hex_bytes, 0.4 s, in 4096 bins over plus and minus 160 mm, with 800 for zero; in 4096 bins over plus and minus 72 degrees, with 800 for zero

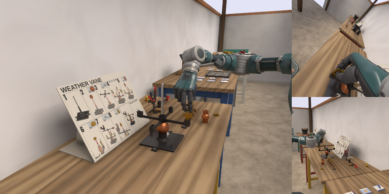R 159 266 747, 0 100 -5, -47 -4 -88, 0, tips 15 38 124, 24 52 126, 5 54 125, -10 43 56, -22 42 51. Base. Camera 429, -1 28 96, 100 2 0

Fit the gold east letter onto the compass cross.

7FF800849800800800FFF800800800800800800800800800800800800800800800800800800
